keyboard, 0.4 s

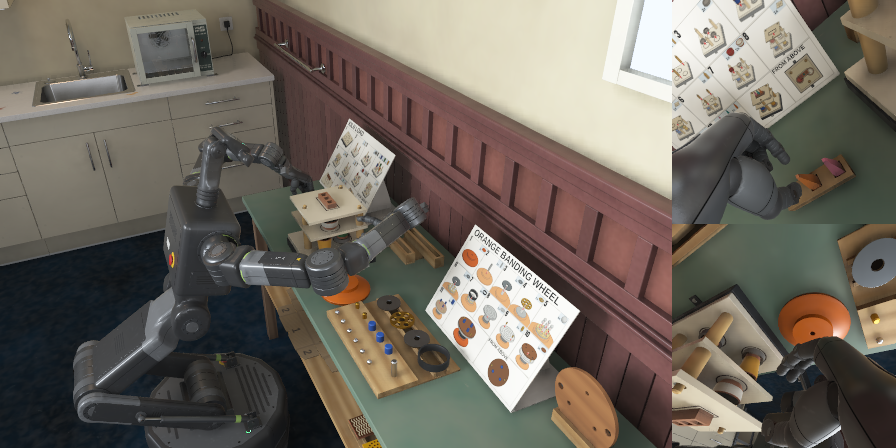R 38 919 1509, -74 9 67, -2 99 -15, 52, tips 15 13 124, 24 80 125, 6 81 125, -10 41 66, -22 39 59. L -166 1027 1929, 0 100 0, -93 0 -37, 13, tips 15 -27 124, 16 -66 125, 6 -44 74, -10 -40 66, -21 -39 60. Base. Camera 1120, -2 51 86, 100 4 0

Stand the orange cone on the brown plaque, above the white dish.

L> f27 x13 thumb 1 -19 -5 index 2 18 -5 middle 0 0 -4 ring 0 0 -3 little 0 -1 -2
